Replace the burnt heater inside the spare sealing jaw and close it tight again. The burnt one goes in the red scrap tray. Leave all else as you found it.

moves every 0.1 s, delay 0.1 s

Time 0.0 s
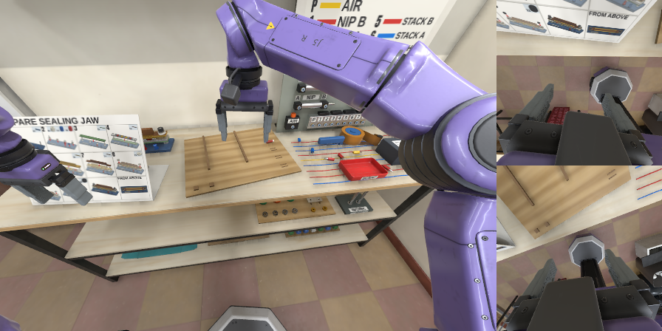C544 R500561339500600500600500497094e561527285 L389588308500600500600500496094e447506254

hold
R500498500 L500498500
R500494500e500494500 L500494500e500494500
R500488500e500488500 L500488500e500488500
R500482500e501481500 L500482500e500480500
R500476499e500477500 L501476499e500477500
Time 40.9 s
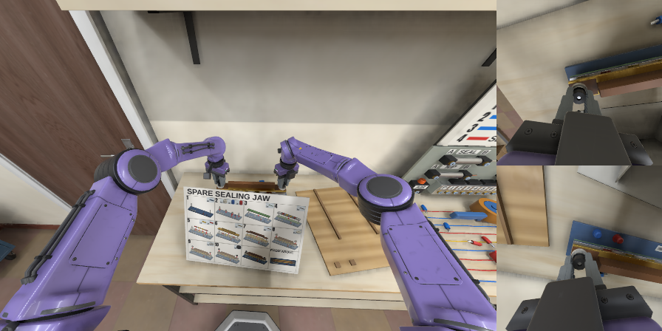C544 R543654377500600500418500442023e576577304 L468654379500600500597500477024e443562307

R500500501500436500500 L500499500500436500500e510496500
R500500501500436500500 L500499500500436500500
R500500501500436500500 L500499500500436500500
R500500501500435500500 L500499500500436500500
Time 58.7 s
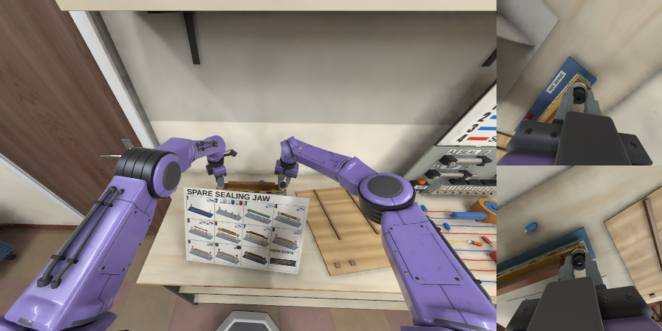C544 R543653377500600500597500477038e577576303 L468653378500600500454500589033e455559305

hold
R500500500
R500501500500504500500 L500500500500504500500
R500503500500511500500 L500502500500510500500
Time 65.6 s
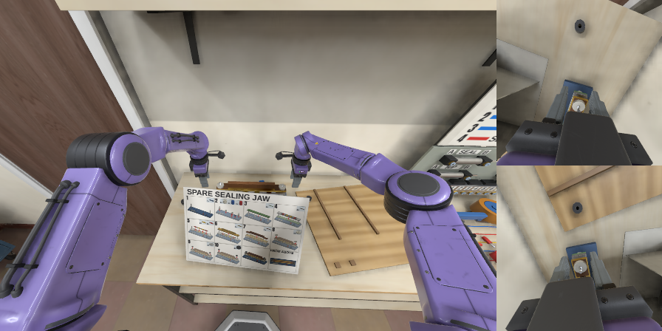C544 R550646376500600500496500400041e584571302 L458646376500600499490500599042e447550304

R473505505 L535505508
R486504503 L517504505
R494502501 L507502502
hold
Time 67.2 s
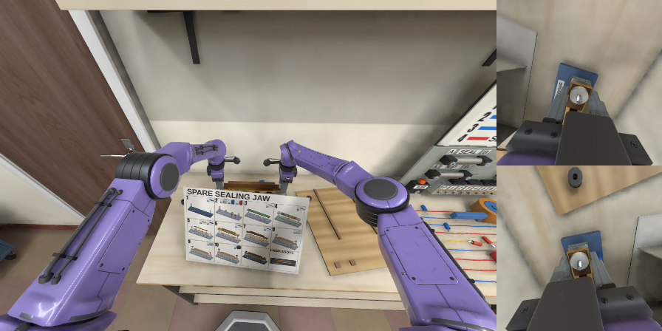C544 R543658377500600500496500400041e576579304 L468658378500600500490500599042e452562306

hold
R500500500500500500482 L500500500500500500482
hold
hold
hold
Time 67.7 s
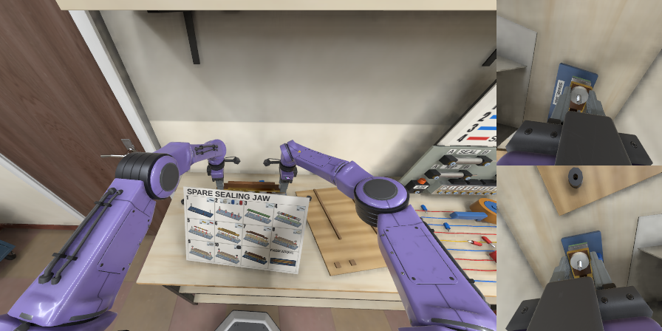C544 R543658377500600500496500400041e576579304 L468658379500600500490500599033e452562307

hold
hold
hold
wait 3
R500492500 L500491500
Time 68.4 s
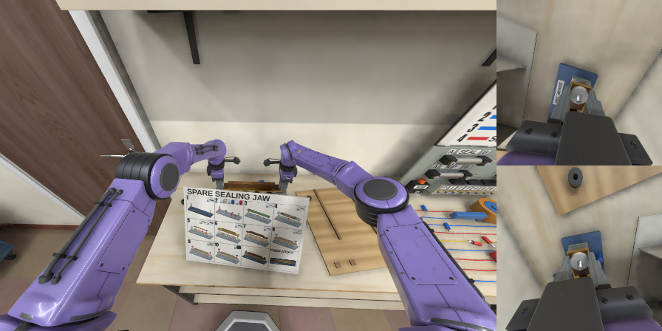C544 R543658377500600500496500400032e576579304 L468658379500600500490500599033e452562307

R500484500 L500482500
R500477500 L500474500
R500475499 L500474499
R500478499 L500477499
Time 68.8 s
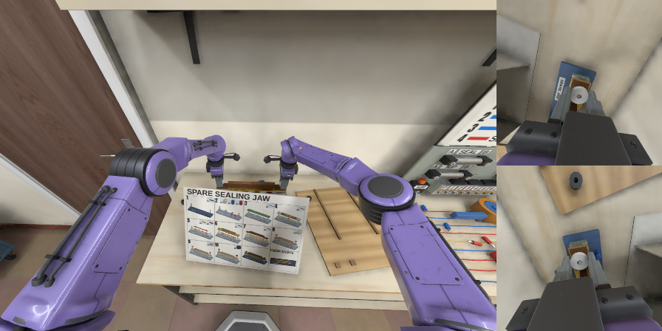C544 R543651377500600500496500400032e577575303 L468650379500600500490500599033e452557305

R500482500 L499481500
R500486500 L499485500
R502487500 L496487499
R508489498 L485491495
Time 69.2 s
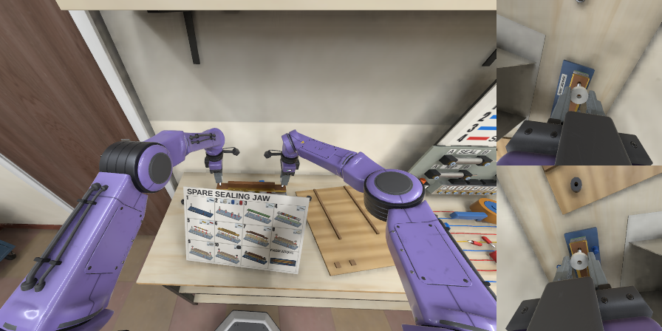C544 R543645377500600500496500400032e578572303 L467644378500600500490500599033e452553304

R516491497 L470494492
R529495494 L452497487500499500500
R540498492 L439499484
R551500490 L432500481e461479491
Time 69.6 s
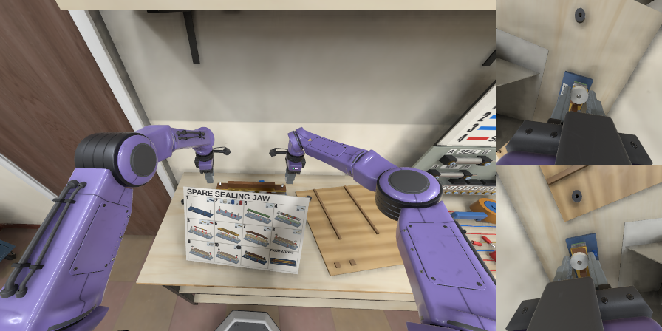C544 R552643375500600500496500400032e586569301 L453643374500600500489500599033e444546302

R557503489 L431501481e459483490
R556510489 L433505481
R549520490 L438514483
R534535493 L456534488
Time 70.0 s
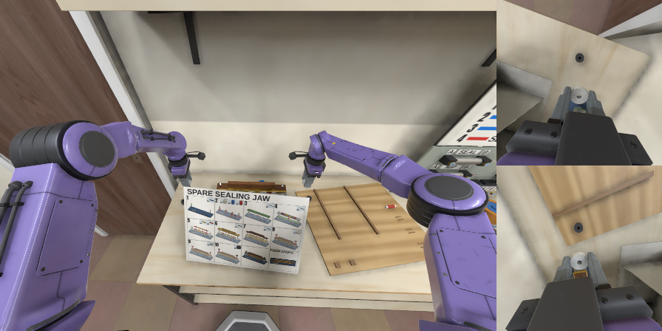C544 R571646372500600500496500400032e599570296 L428645368501600500489500599033e430542299

R521547496 L475552494
R509551499 L491561498
R503547500 L497558500
R500536500 L500543500
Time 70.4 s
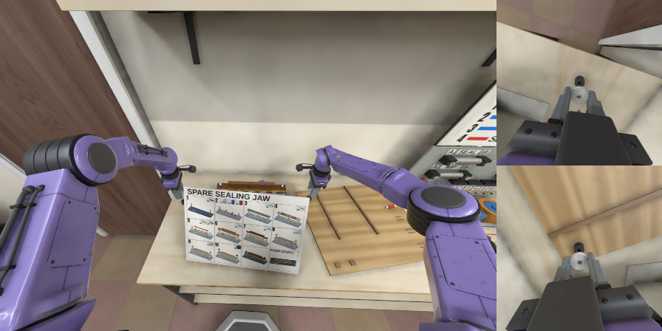C544 R577665371500600499496499400032e599578295 L422666365500600499489501599033e427553303

R500523499 L501528499
R500511499 L501513500
hold
R500501500 L501501500
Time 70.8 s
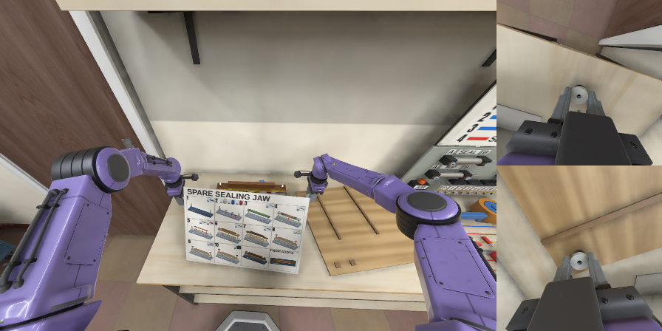C544 R577669371500600500496500400032e598582297 L422672366500600500489500599033e428559305

hold
hold
R500500500500501500514 L500500500500500500514
R500500500500501500513
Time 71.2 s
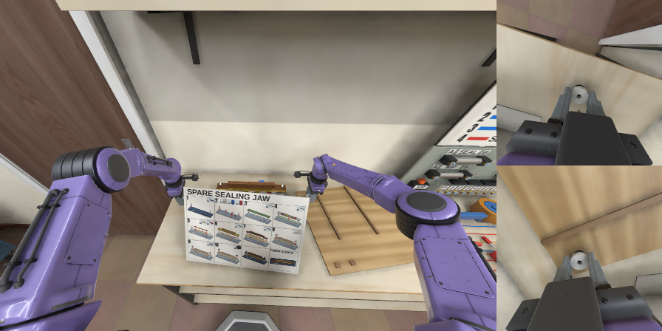C544 R577670371500600500496500400046e598582297 L422672366500600500489500599046e428559305

hold
hold
R500498500 L500498500
R500490500 L500490500
R500480500 L500478500
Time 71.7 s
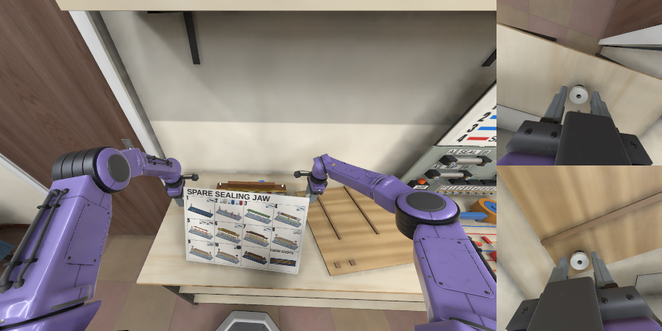C544 R577668371500600500495500400045e598581296 L422670365500600500489500599047e428558305

R500466499 L500463500
R500456499 L500452499e496467487
R500450499 L500446499e496465485
R500450499 L500447499e497468484
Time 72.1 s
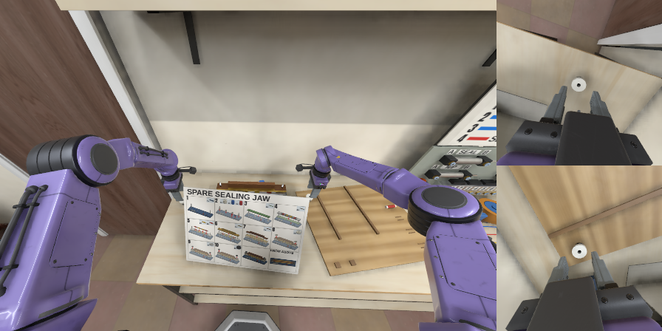C544 R577655371500600500495500400045e601573295 L422656366500600500489500599047e427547301

R500458500 L500455500e499474487
R500469500 L500467500
R500483500 L500481500
hold
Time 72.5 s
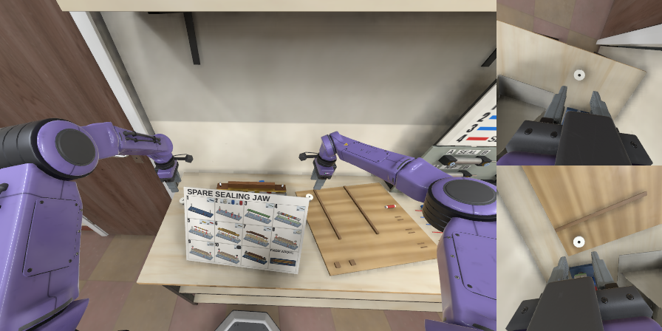C544 R577642371500600500495500400045e602567294 L422642366500600500489500599047e427539297

hold
hold
hold
B500500501
R500500500 B499500508
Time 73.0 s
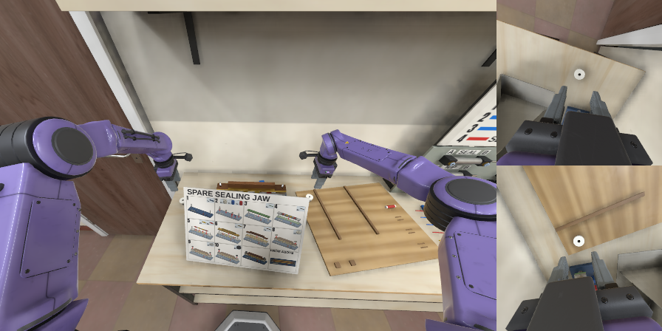C544 R577642371500600500495500400045e602567293 L422642365500600500489500599047e427539296

B498500521
R498500500 L498500500 B496500537
R497499500 L496500499 B495500551
R496499500 B494500563
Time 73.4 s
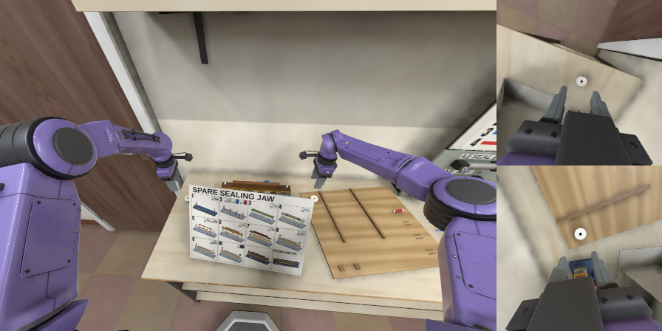C544 R576642371499600500495500400045e600567295 L422642365500600500489500599047e424539294

R497499500501499500500 B494500571
L499500499 B493499575
B492499576
B493500573
